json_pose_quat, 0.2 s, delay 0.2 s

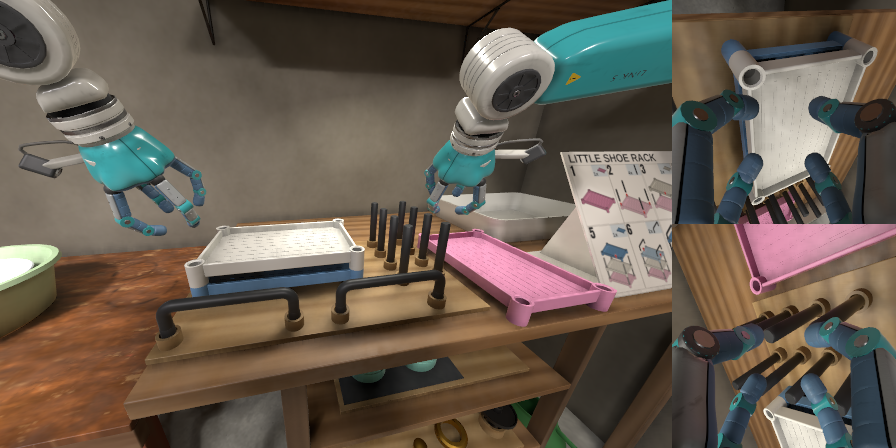R 473 -376 182, 51 -34 -79, -9 89 -44, 42, tips 0 -28 123, 28 0 123, 0 28 123, -28 0 124. L 551 74 182, 43 -26 -87, 76 62 18, 50, tips 0 32 123, 32 0 123, 0 -32 123, -32 0 123. Base. Head -21 20. Camera 161 -32 280, 88 -34 -33, -36 -93 0
{"right": {"position": [0.473, -0.376, 0.182], "rotation": [0.249, -0.105, 0.940, -0.207], "gripper": 0.042, "thumb": [0.000, -0.028, 0.123], "index": [0.028, 0.000, 0.123], "middle": [0.000, 0.028, 0.123], "ring": [-0.028, 0.000, 0.124]}, "left": {"position": [0.551, 0.074, 0.182], "rotation": [0.257, 0.433, 0.864, -0.022], "gripper": 0.050, "thumb": [0.000, 0.032, 0.123], "index": [0.032, 0.000, 0.123], "middle": [0.000, -0.032, 0.123], "ring": [-0.032, 0.000, 0.123]}, "base": [0.000, 0.000, 0.000], "head": [-0.367, 0.343]}

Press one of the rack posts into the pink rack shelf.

{"right": {"position": [0.472, -0.376, 0.171], "rotation": [0.249, -0.109, 0.940, -0.208], "ring": [-0.028, 0.000, 0.123]}, "left": {"position": [0.553, 0.068, 0.180], "rotation": [0.257, 0.437, 0.862, -0.024], "gripper": 0.051, "index": [0.032, 0.000, 0.122]}, "base": [0.004, 0.001, -0.018], "head": [-0.365, 0.343]}
